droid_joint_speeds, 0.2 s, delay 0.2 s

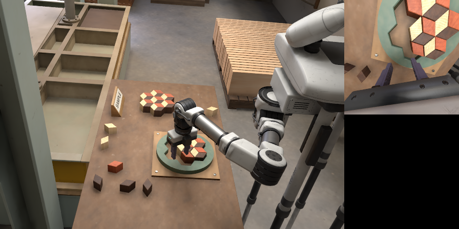R joints -80 99 82 132 77 90 6, 580 79 92, -1 0 -100, -85 -53 1, 50. Torso joints 615. Base. Camera 683 1073 1020, -4 -80 -59, -100 -1 9

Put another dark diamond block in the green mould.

[0.10, -0.03, 0.11, -0.70, 0.11, 0.04, 0.54, 0.55, 0.000, 0.000, 0.000, 0.00]
